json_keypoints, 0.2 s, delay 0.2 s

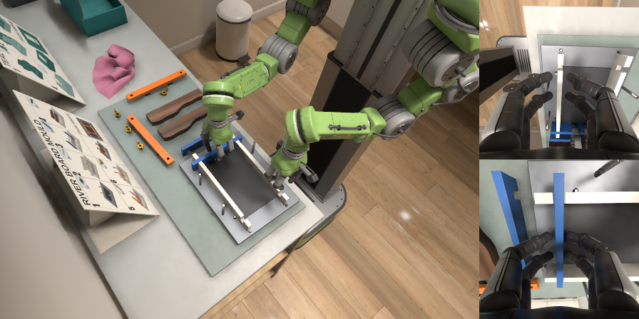R 437 -101 885, 0 1 -100, 1 100 1, 20, tips 18 -18 146, 18 18 147, -18 18 146, -18 -18 146. L 368 117 947, 0 0 -100, 100 -2 0, 20, tips 18 18 147, 18 -18 146, -18 -18 147, -18 18 147. Base. Camera 794 357 1789, -37 -37 -85, -78 62 7
{"right": {"points": [437.2, -102.0, 1005.1, 436.6, -120.9, 884.9, 437.0, -80.7, 885.3], "thumb": [18.5, -18.0, 146.5], "index": [18.4, 18.2, 146.5], "middle": [-18.4, 17.7, 146.4], "ring": [-18.4, -18.2, 146.4]}, "left": {"points": [368.2, 117.4, 1066.6, 388.1, 116.8, 946.5, 348.1, 117.6, 946.6], "thumb": [18.5, 17.9, 147.0], "index": [18.4, -18.1, 146.2], "middle": [-18.4, -18.0, 146.8], "ring": [-18.4, 17.9, 146.8]}, "base": [0.0, 0.0, 0.000]}

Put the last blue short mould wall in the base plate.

{"right": {"points": [437.1, -104.4, 1022.2, 436.5, -124.0, 902.0, 436.9, -82.5, 902.4], "thumb": [18.5, -20.1, 146.4], "index": [18.4, 20.1, 146.5], "middle": [-18.4, 20.3, 146.4], "ring": [-18.4, -20.3, 146.3]}, "left": {"points": [370.9, 103.1, 1065.5, 390.5, 101.1, 945.4, 350.7, 104.7, 945.5], "thumb": [18.5, 17.6, 146.5], "index": [18.4, -17.7, 146.2], "middle": [-18.4, -18.1, 146.7], "ring": [-18.4, 17.3, 146.4]}}
